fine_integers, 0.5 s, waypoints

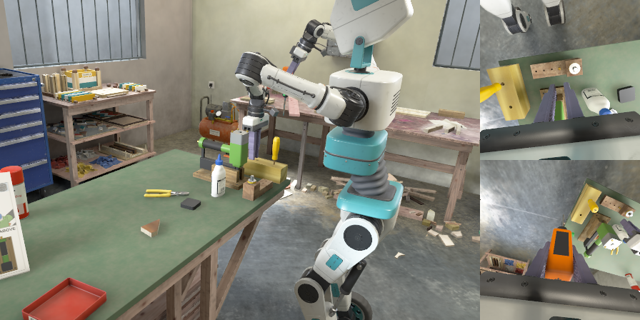R 428 -195 1166, 42 7 -91, -17 99 0, 42. L 412 108 911, 0 -1 -100, 5 100 -1, 19. Base. Camera -213 1430 1429, 43 -83 -35, -88 -48 5
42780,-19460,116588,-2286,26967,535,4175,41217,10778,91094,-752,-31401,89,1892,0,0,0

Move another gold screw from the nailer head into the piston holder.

42729,-19445,116723,-2285,26966,534,3187,46147,10024,101167,-758,-31394,64,1893,5,-1,0
